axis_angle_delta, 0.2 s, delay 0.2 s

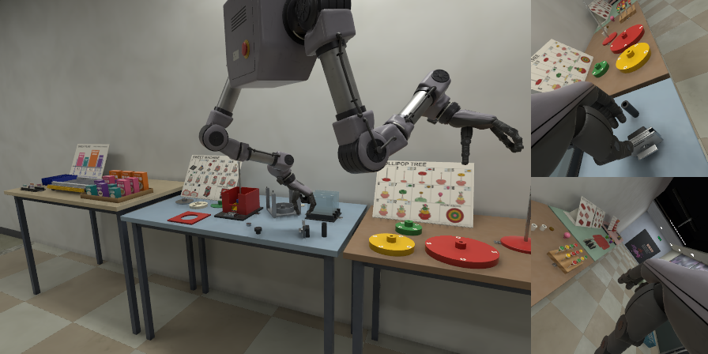R 480 -356 394, 5 -38 -92, 70 -64 30, 96, tips 15 -12 123, 26 105 124, 5 106 125, -16 106 122, -40 102 103. L 249 238 111, 0 1 -100, -88 47 0, 29, tips 15 -25 125, 22 -69 125, 5 -69 125, -11 -40 66, -27 -38 60. Base. Camera -407 -886 524, 39 90 -20, 91 -40 -4

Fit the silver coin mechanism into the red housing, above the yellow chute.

right position: 0.0 0.2 -0.1; rotation: -0.80 0.25 -0.55 0.1; thumb: 0.0 0.0 0.0
left position: 0.0 0.3 0.0; rotation: -0.26 -0.96 0.08 0.1; gripper: 2.9; thumb: 0.0 0.0 0.0; index: 0.0 0.0 0.0; middle: 0.0 -0.1 0.0; ring: 0.0 0.0 0.0; little: 0.0 0.1 0.0
base: -0.2 -0.6 -0.8
